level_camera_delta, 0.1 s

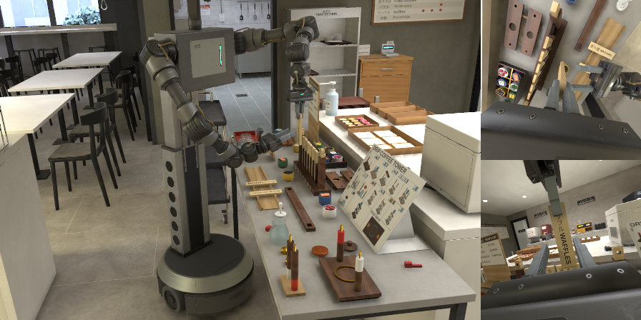R 207 593 1953, 90 -33 28, 30 0 -95, 48. L 253 517 1962, 0 100 0, -95 0 -30, 8. Base. Camera 855, -1 35 94, 100 3 0

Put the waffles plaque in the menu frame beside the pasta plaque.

R468482466503503505480 L536494468500509499492 B500500500
